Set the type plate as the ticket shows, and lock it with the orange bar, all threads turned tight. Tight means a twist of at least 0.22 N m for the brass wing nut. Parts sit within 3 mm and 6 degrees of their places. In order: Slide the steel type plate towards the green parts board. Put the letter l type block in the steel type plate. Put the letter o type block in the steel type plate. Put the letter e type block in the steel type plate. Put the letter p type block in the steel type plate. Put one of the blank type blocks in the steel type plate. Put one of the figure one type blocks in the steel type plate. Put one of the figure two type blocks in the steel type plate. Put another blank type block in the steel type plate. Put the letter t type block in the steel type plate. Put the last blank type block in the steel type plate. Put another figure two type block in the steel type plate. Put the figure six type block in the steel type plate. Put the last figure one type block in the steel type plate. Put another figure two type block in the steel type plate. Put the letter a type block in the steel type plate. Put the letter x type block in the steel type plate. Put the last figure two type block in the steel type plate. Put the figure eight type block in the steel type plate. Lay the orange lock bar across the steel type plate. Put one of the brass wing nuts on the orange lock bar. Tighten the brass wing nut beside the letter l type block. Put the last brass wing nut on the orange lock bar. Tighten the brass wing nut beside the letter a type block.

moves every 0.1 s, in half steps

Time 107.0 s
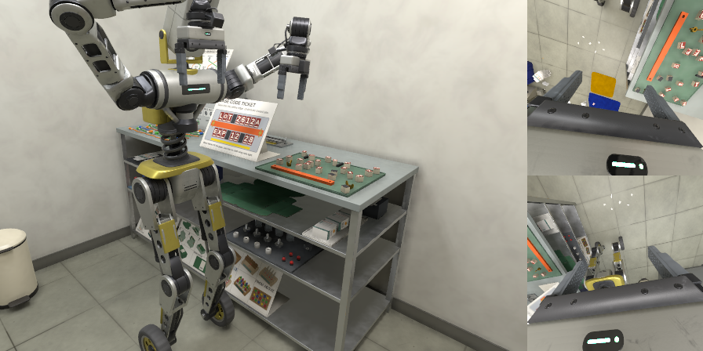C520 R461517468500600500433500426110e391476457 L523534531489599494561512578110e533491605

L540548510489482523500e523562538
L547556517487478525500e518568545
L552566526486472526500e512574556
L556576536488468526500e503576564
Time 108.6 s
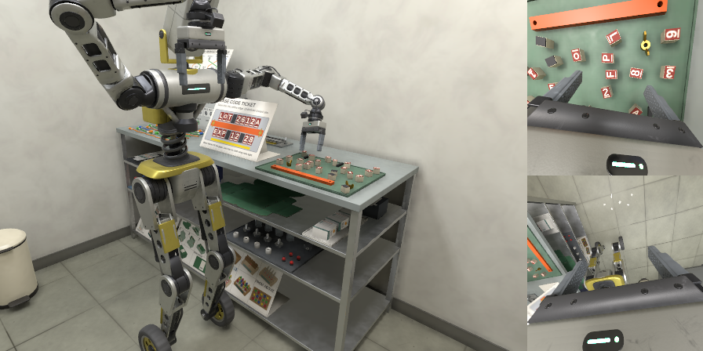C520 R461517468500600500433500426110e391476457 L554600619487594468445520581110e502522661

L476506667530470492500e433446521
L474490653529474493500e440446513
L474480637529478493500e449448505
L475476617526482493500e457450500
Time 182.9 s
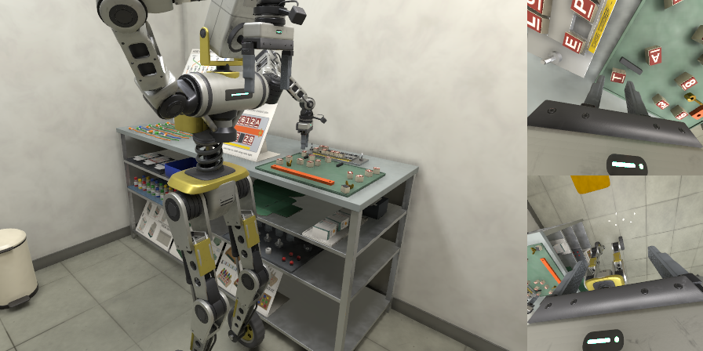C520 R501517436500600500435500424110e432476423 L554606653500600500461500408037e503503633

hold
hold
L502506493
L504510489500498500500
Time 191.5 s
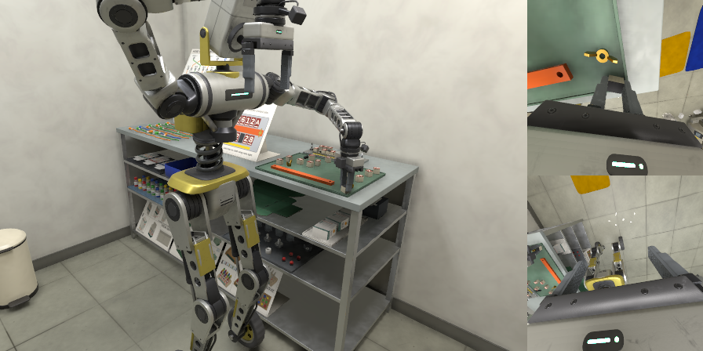C520 R501517436500600500435500424110e432476423 L578613534500600500539500408025e565544604

hold
L500496500
L500480500
L500458503500502500500
L502434514500506500500
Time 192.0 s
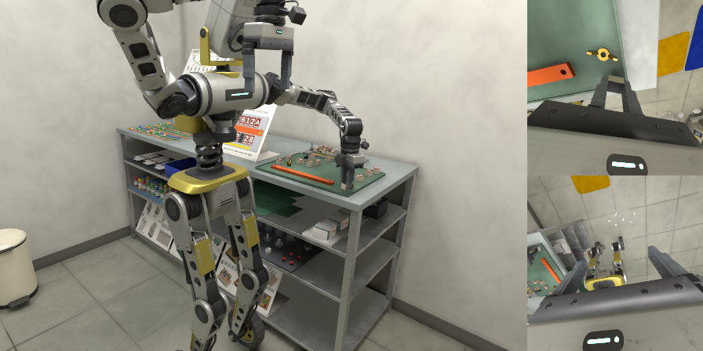C520 R501517436500600500435500424110e432476423 L577609535500600500538500408025e565543605

L504424533500508500500
L508438566498514501500
L512460599498522501500
L512480618500526500500
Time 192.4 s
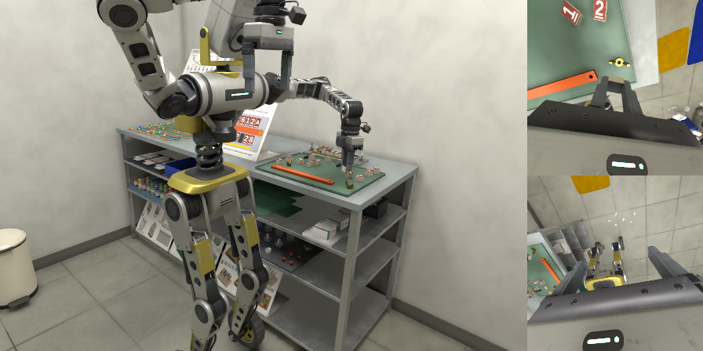C520 R501517436500600500435500424110e432476423 L579596548500600499528499404025e558527616

L513494622500526500500e423406554
L513500622501528502500
L516500622500530500500
L515500623502532499500
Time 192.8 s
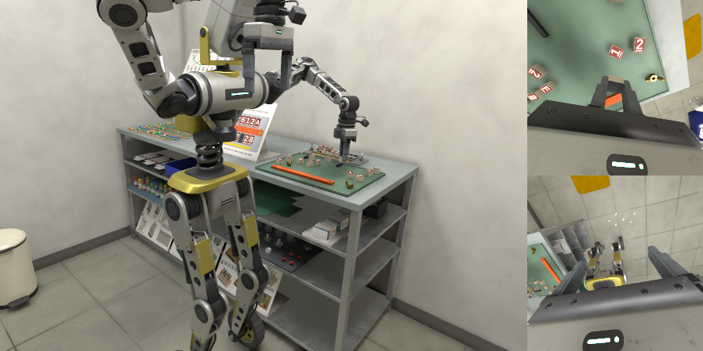C520 R501517436500600500435500424110e432476423 L582595574500600499508499400025e542509625

L515498623502532499500
L513500622501532502500
L516500622500534500500e458486512
L516500622502534499500e463498512
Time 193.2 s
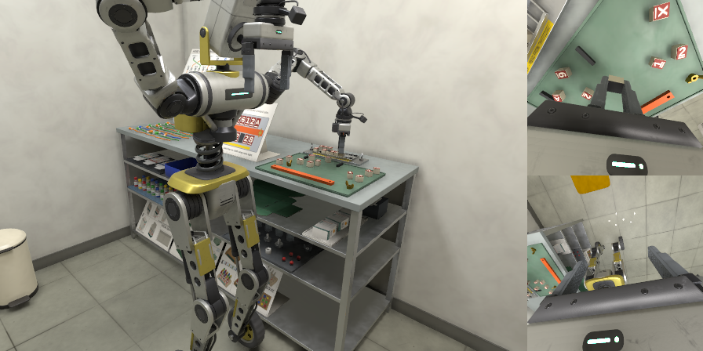C520 R501517436500600500435500424110e432476423 L586595600500600499484499401025e531502628

L513500622502534499500e472504510
L513500622501532502500e482510510
L516500622500532500500e489518509
L515500621502532499500e496522508
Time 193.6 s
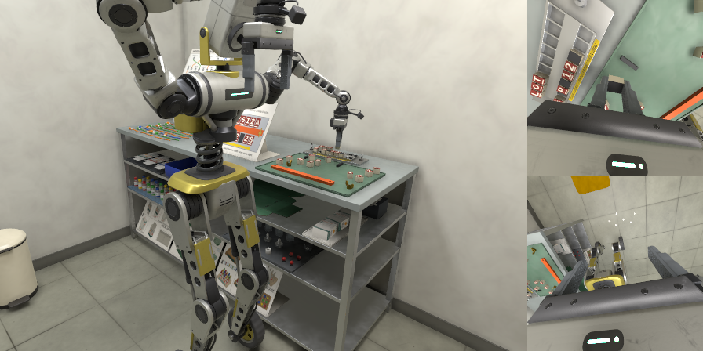C520 R501517436500600500435500424110e432476423 L589595627500600499462499408025e526504630

L513500622502530499500e504528507
L513502622501528502500e515538506
L514506619501526502500
L514516603502522499500
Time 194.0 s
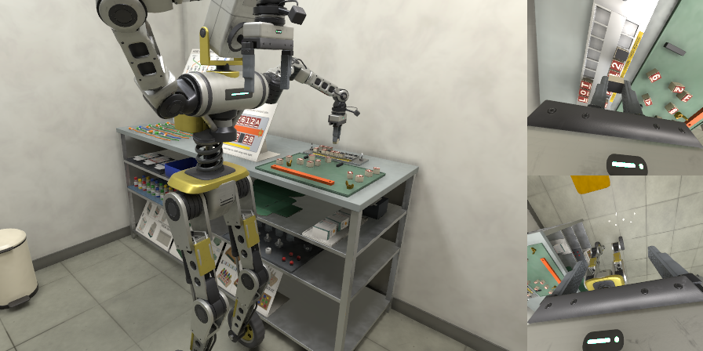C520 R501517436500600500435500424110e432476423 L592596653500600499444499417025e530512631

L511528582502516499500
L508534553503512500500
L505536527
L502528512
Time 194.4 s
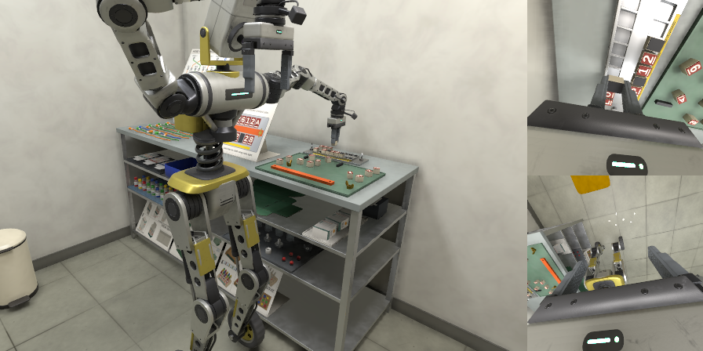C520 R501517436500600500435500424110e432476423 L594603665500600500437500423025e537521629

L500516503
L500508500
hold
hold
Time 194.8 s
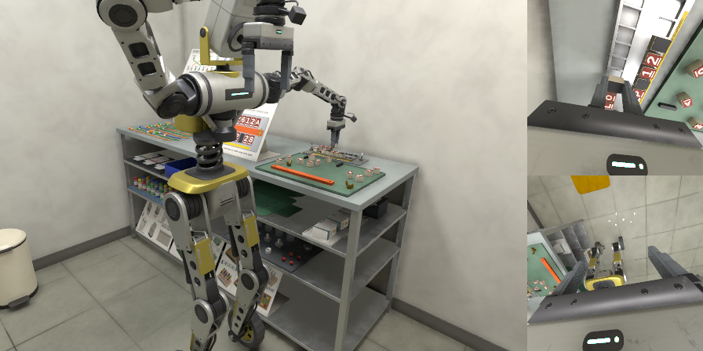C520 R501517436500600500435500424110e432476423 L594605666500600500437500423025e538522629

hold
L502510499
L503520497
L503524497499502498500
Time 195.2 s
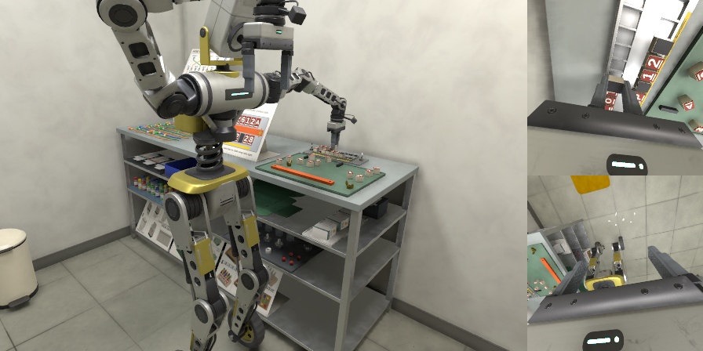C520 R501517436500600500435500424110e432476423 L594608665500600500437500423025e539523629

L502524499
L500520500500500500500
L501518502
L500516500
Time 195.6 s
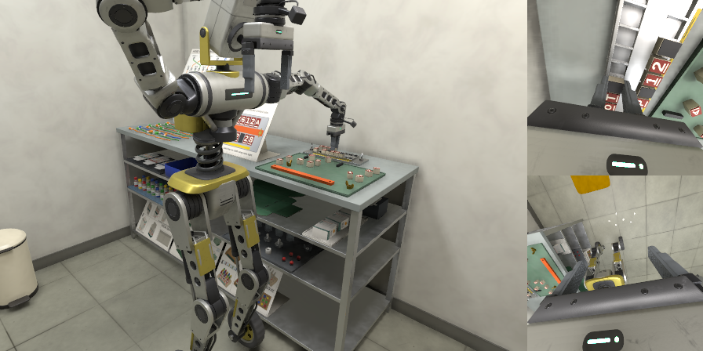C520 R501517436500600500435500424110e432476423 L594612665500600500436500423025e541525628

L500512500
hold
hold
hold
L502506499500500500510
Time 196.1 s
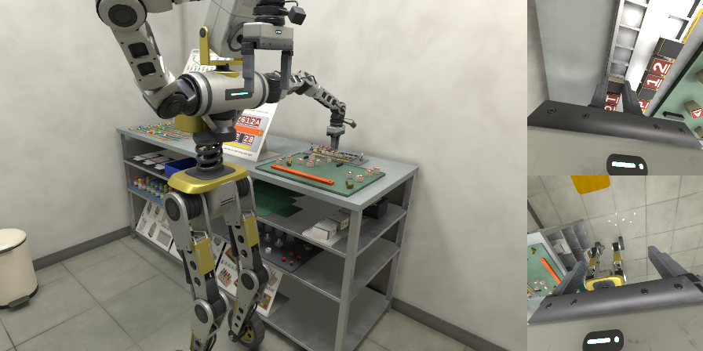C520 R501517436500600500435500424110e432476423 L594612665500600500436500423025e542526627

L502506499500500500509
hold
hold
L500490500
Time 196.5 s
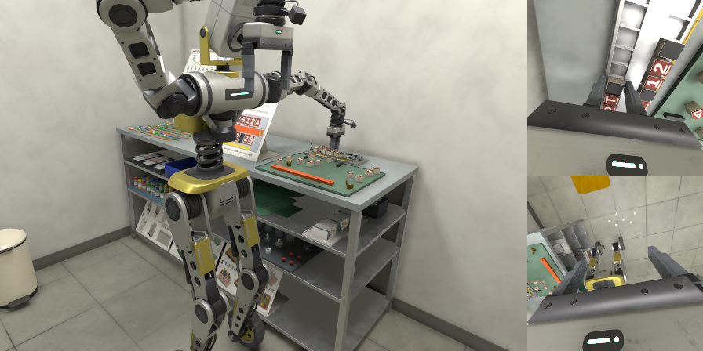C520 R501517436500600500435500424110e432476423 L594613665500600500436500423034e542526627

L499470498
L490450488500498500500
L479436468500496500503
L467440444500494500500e429438521
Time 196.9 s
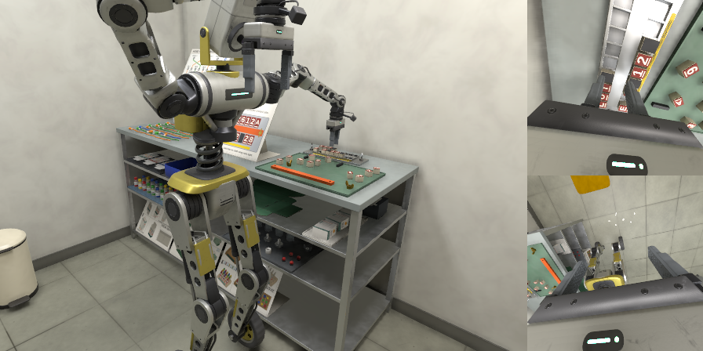C520 R501517436500600500435500424110e432476423 L591602661500600500438500422037e535518630

L453462419500492500500e426438515
L446482402500490500500e433442507
L440494394498490501500
L437500391498488501500
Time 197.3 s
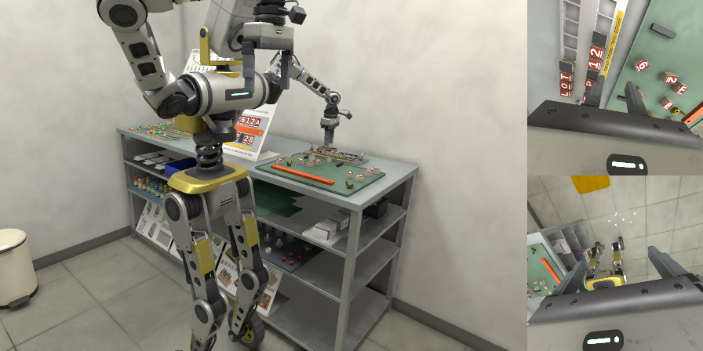C520 R501517436500600500435500424110e432476423 L579598640500600501443501418037e520505632

L436504389497488500500
L439508392497488500500e477460488
L447516409498490501500e494474490
L459526430498494501500e508488494
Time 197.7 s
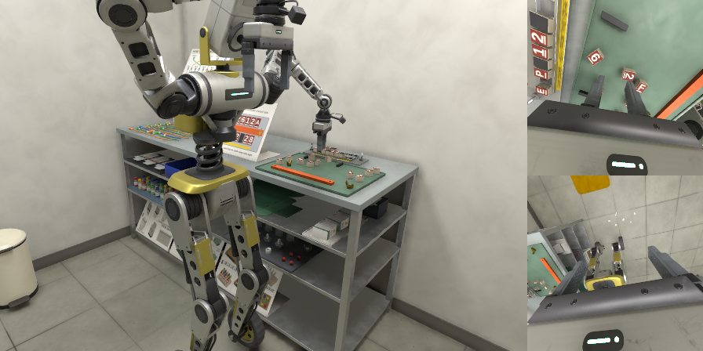C520 R501517436500600500435500424110e432476423 L567600619501600501450501414037e516496629

L474534454
L487534475498498501500
L494526492
L499516498
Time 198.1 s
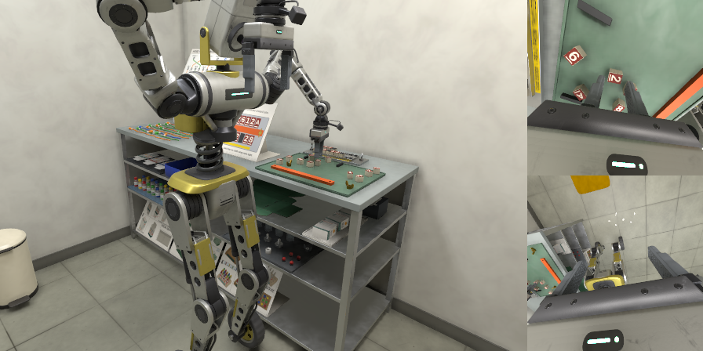C520 R501517436500600500435500424110e432476423 L565606615500600500451500413037e520497629

hold
hold
hold
L500512500
L503526500
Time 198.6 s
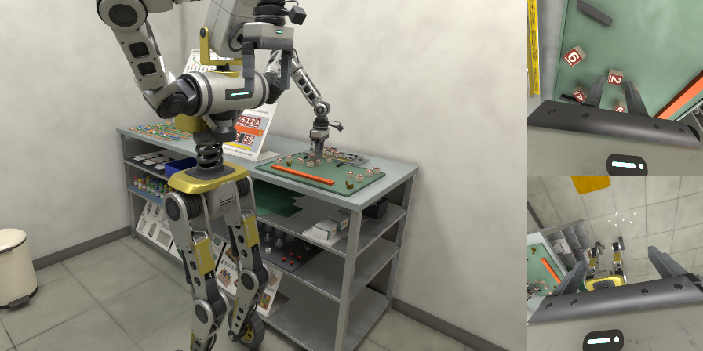C520 R501517436500600500435500424110e432476423 L565608614500600500451500413037e521497629

L503530500
L500524500
L497516500
L500508500500500500478
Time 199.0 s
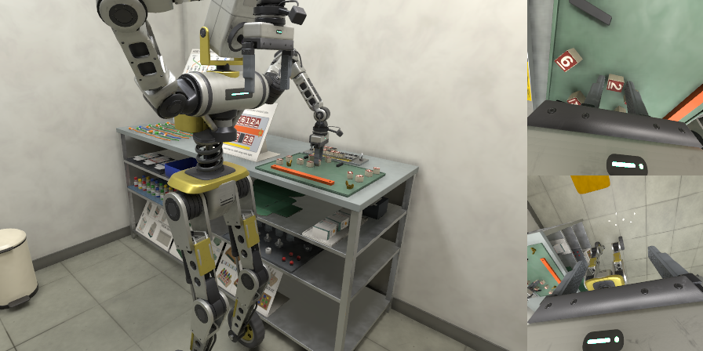C520 R501517436500600500435500424110e432476423 L565613614500600500451500413037e525500629

hold
hold
hold
L500498500
L500480500
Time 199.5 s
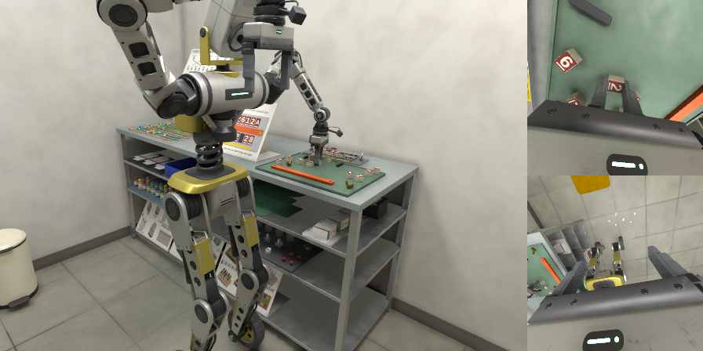C520 R501517436500600500435500424110e432476423 L565613614500600500451500413025e525500629

L501458502500496500500
L506438508499478498500e456474498
L511430517500456500500e455474496
L523442533500432500500
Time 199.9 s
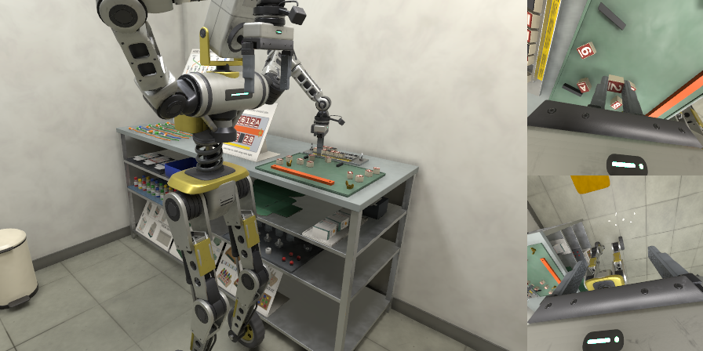C520 R501517436500600500435500424110e432476423 L567600617500600500472500404025e517495628

L534460550500414500500
L539478556500408500500
L539490553500408500500
L538496552500408500500e527510501
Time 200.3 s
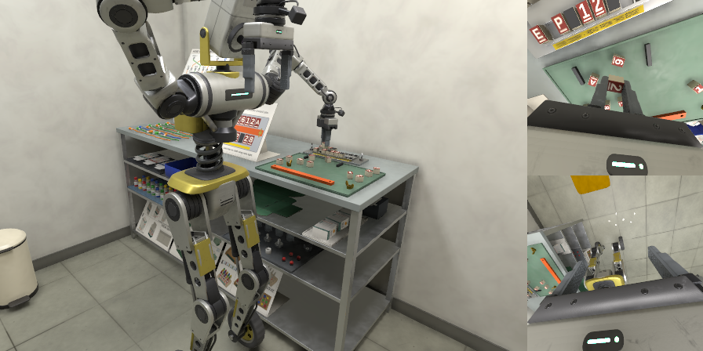C520 R501517436500600500435500424110e432476423 L575595628500600500539500408025e519494627

L535500551500406500500
L534502550500406500500
L534500550500408500500
L535498549500408500500
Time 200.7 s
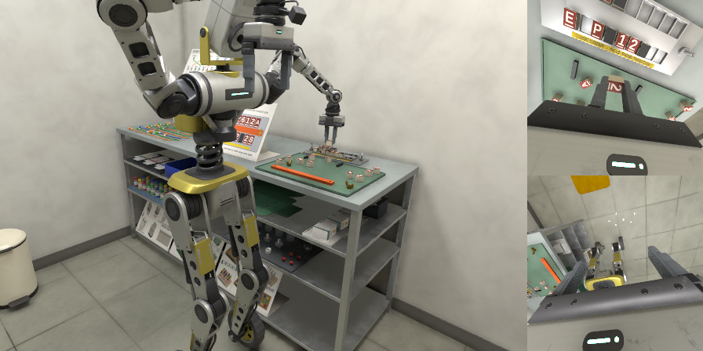C520 R501517436500600500435500424110e432476423 L583595639500600499589499454025e526496627

L534500550501406502500e535516495
L535502551501406502500e537522495
L536502553502408499500e539524494
L538504554502408499500e542530494
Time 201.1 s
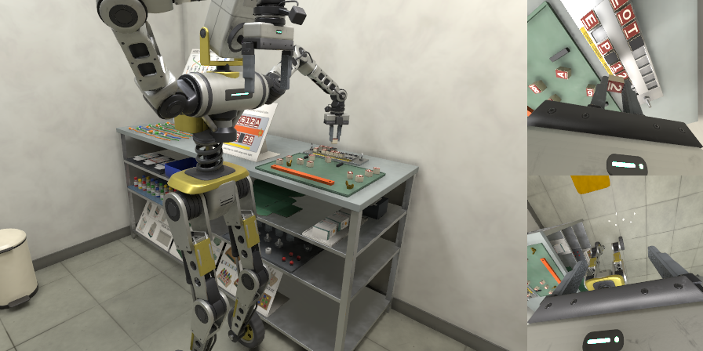C520 R501517436500600500435500424110e432476423 L590595650500600500598500522025e534500626

L538510554500408500500e546540493
L537520550500418500500e546550493
L530528542501432502500
L522532529501454502500
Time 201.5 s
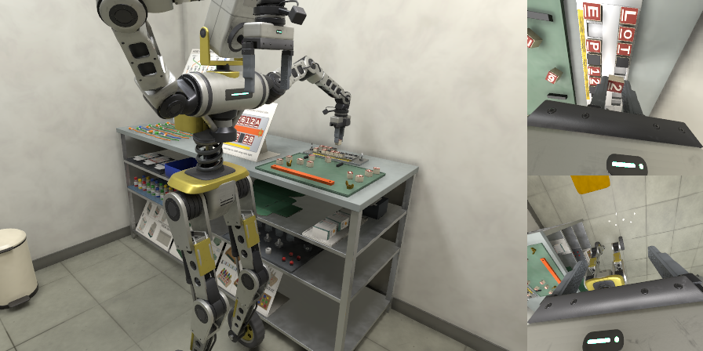C520 R501517436500600500435500424110e432476423 L597600660499600499570501571025e544511624

L511532517502472499500
L505526509
L501516504
L500508500500500500500
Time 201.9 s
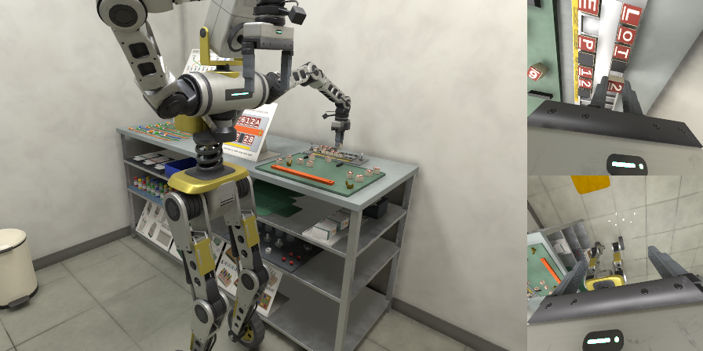C520 R501517436500600500435500424110e432476423 L599605662500600500564500576025e547516623

L500504500
hold
hold
hold
L500508500
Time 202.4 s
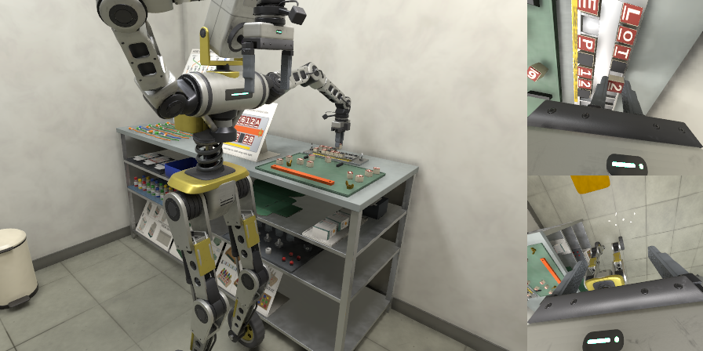C520 R501517436500600500435500424110e432476423 L599605662500600500564500577025e548517623

L498516501
L498520501
L500520500
L500520500
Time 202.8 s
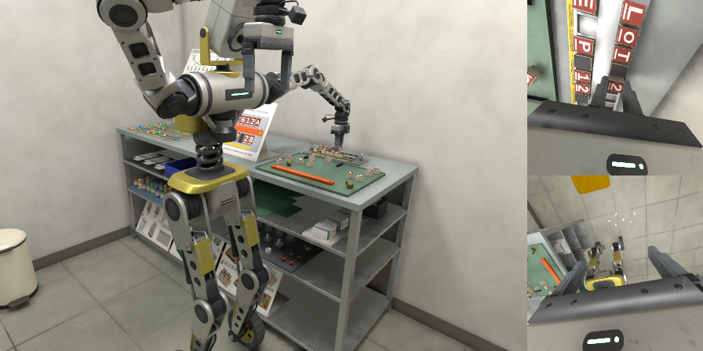C520 R501517436500600500435500424110e432476423 L598609662500600500564500577025e549519622

L500518500
L500516500
L500510500
L500506500
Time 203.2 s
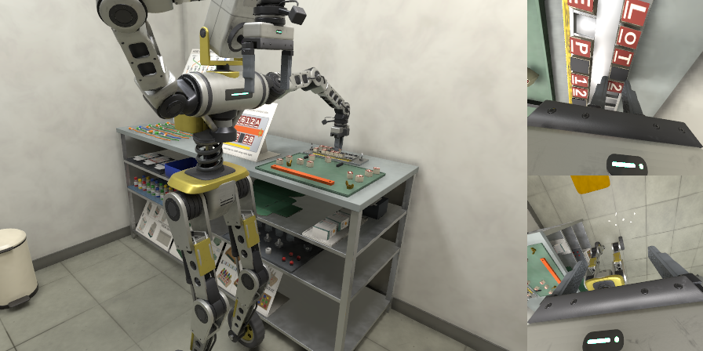C520 R501517436500600500435500424110e432476423 L598612662500600500564500577025e550522622

hold
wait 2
L502504499500500500510
L502504499500500500509
hold
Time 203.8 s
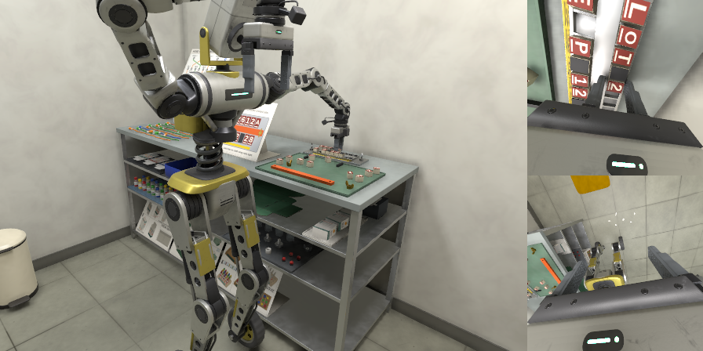C520 R501517436500600500435500424110e432476423 L598612662500600500564500577035e550522622

hold
L500488500
L500470500
L496454495500514500500
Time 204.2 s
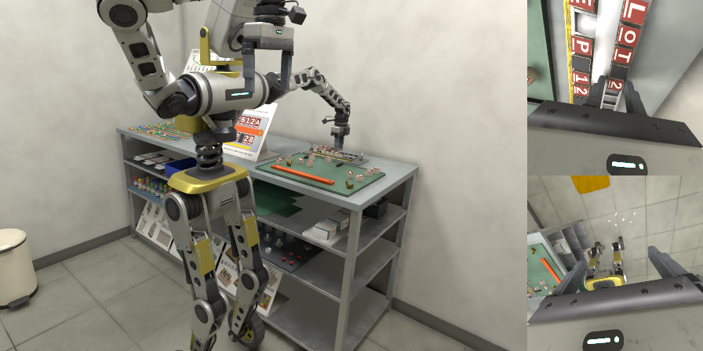C520 R501517436500600500435500424110e432476423 L599610662500600500564500577034e549520622

L490446485500542500503
L483452473500566500500
L478464461500580500500e456448513
L474478454500586500500e455456512
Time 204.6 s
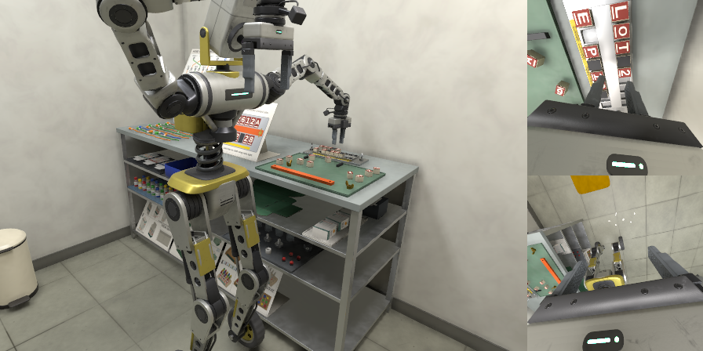C520 R501517436500600500435500424110e432476423 L595600656500600500590500543037e542508625

L473486452500588500500e461464509
L474492454500588500500e467472507
L474498454498586501500e470480507
L474500454498586501500e470484507
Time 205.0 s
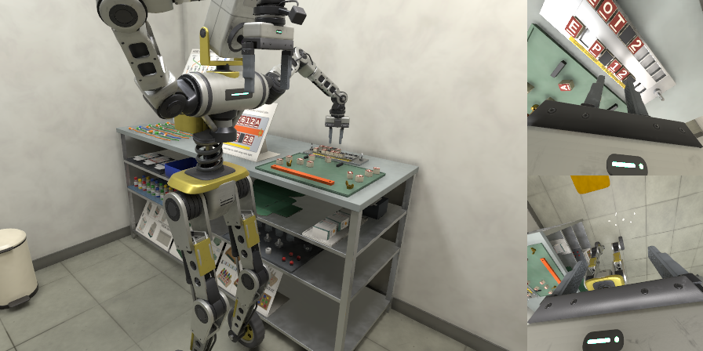C520 R501517436500600500435500424110e432476423 L590598648501600500599500487037e534502627

L474502454500588500500e471486506
L474504454500588500500e473490505
L472506451500588500500e475492505
L473512452500582500500e480494504
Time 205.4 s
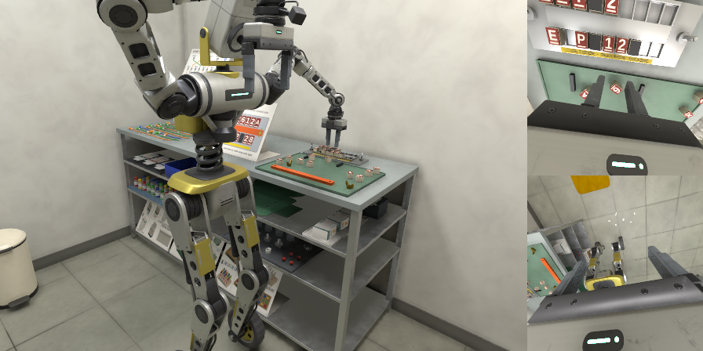C520 R501517436500600500435500424110e432476423 L584599636500600500564500423037e528499628

L477518457498570501500e488500505
L482524466498552501500
L488530479500532500500
L493528488500516500500
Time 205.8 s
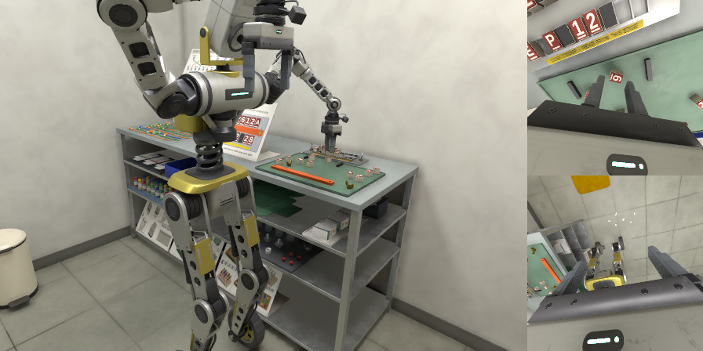C520 R501517436500600500435500424110e432476423 L580603629500600500531500405037e527500628

L498520494
L499512498
L500504503500500500500
hold
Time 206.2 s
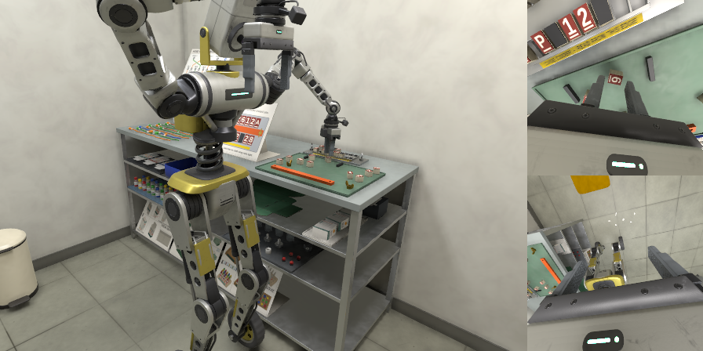C520 R501517436500600500435500424110e432476423 L579607628500600500526500403037e528501628

hold
hold
L500512500
L500524500500502500500
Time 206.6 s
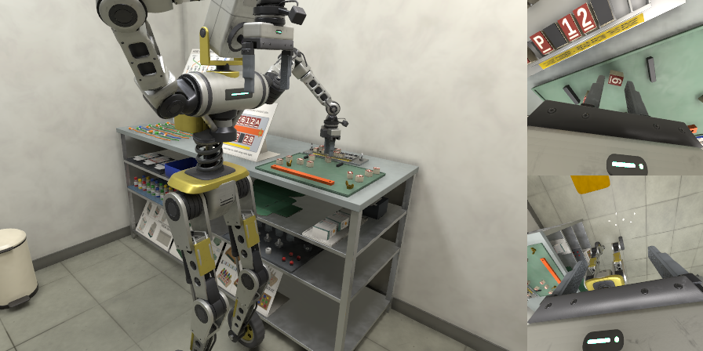C520 R501517436500600500435500424110e432476423 L579608628500600500526500403037e529501628

L500530500
L500526500
L500516500
L500508500500500500478
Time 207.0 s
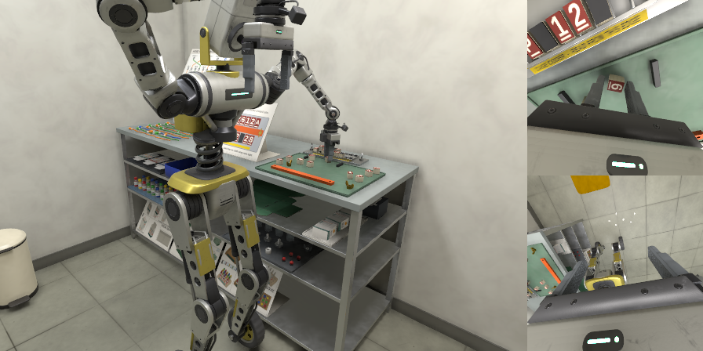C520 R501517436500600500435500424110e432476423 L579613628500600500525500403032e531504628

hold
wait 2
L500498500
L500480500
L501458502500496500500
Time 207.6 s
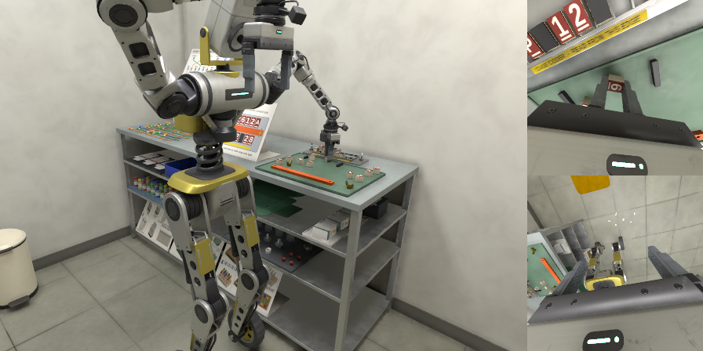C520 R501517436500600500435500424110e432476423 L579612628500600500525500403025e531503628

L505440506500478500500e472476500
L510434512500458500500
L519444526500436500500
L529460538500418500500
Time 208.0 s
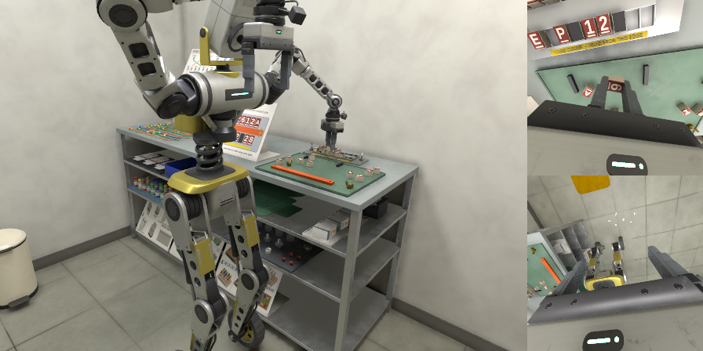C520 R501517436500600500435500424110e432476423 L581599632500600500552500415025e526498628

L535478541500410500500
L536488543500410500500
L534494544500410500500e530516496
L535498541500408500500e530520496
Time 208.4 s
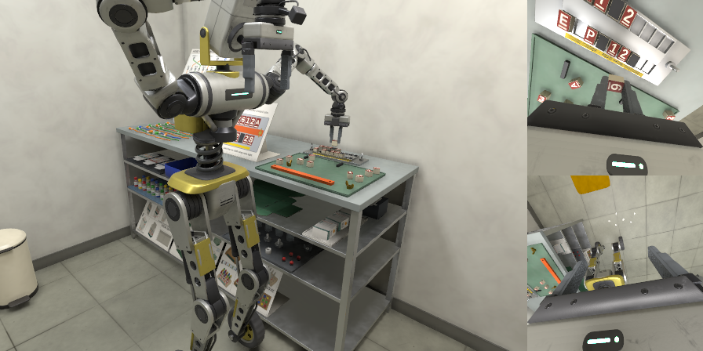C520 R501517436500600500435500424110e432476423 L589595641500600500594500466025e532499626

L535500541500408500500
L534502544500410500500
L536506546502410499500
L536512546502410499500
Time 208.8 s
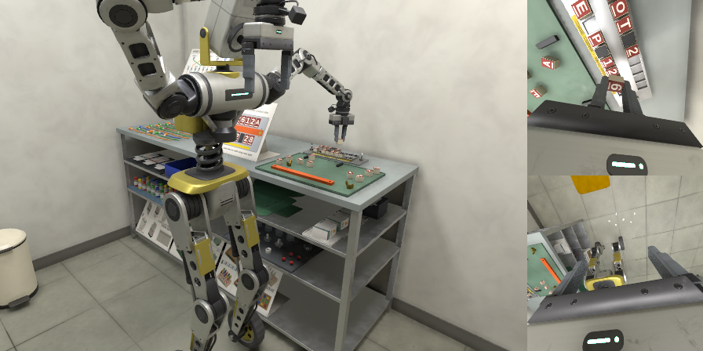C520 R501517436500600500435500424110e432476423 L597596650500600499595500533025e540504624

L532520541500420500500
L527526535501434502500
L519530523501454502500
L512532514502474499500
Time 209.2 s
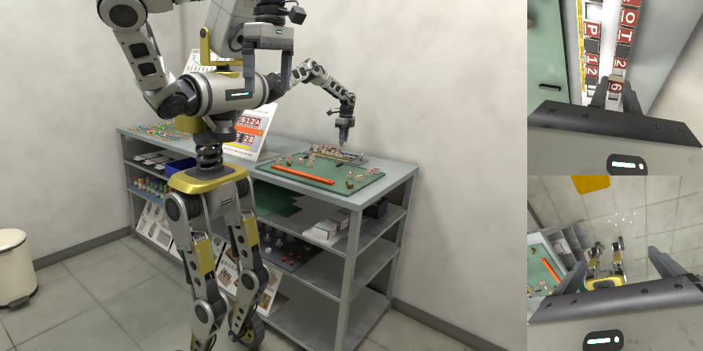C520 R501517436500600500435500424110e432476423 L602601657499600500568501574025e548514622

L505524506502488499500
L501514502
L500508500
L500506500
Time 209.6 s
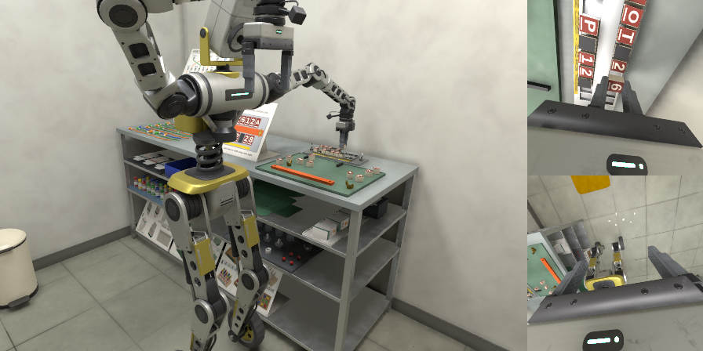C520 R501517436500600500435500424110e432476423 L603605658500600500563500577025e550517621

hold
hold
hold
L500508500
L500516500
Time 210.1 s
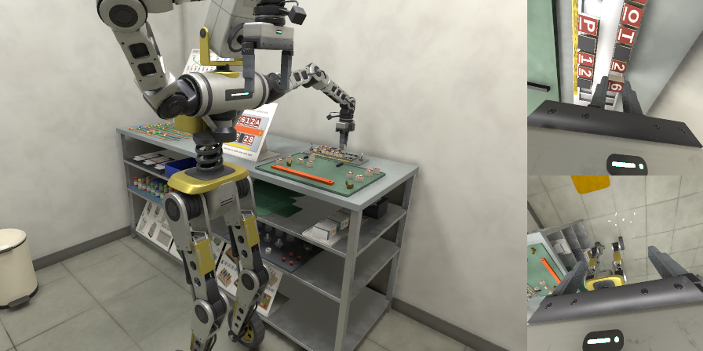C520 R501517436500600500435500424110e432476423 L603605658500600500564500577025e550518621

L500522500
L500522500
L500520500
L501518502
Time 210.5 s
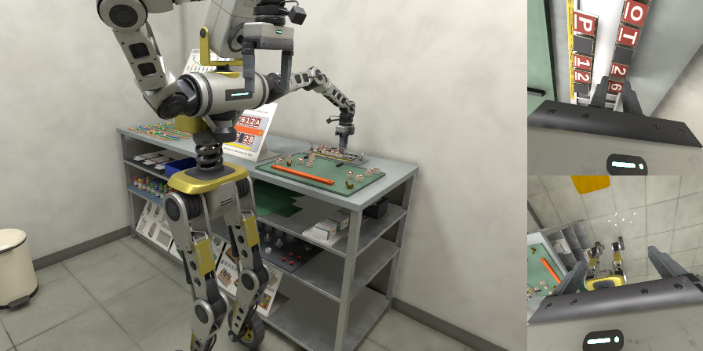C520 R501517436500600500435500424110e432476423 L603610658500600500564500577025e551521621

L500516500
L500512500
hold
hold
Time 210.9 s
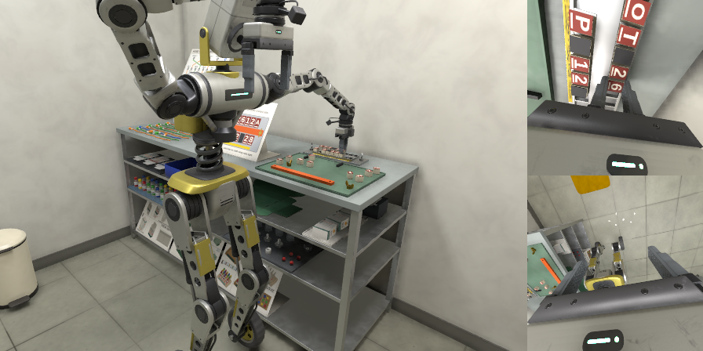C520 R501517436500600500435500424110e432476423 L603612658500600500564500577025e552523620

hold
L500504500500500500510
L500504500500500500509
hold
hold
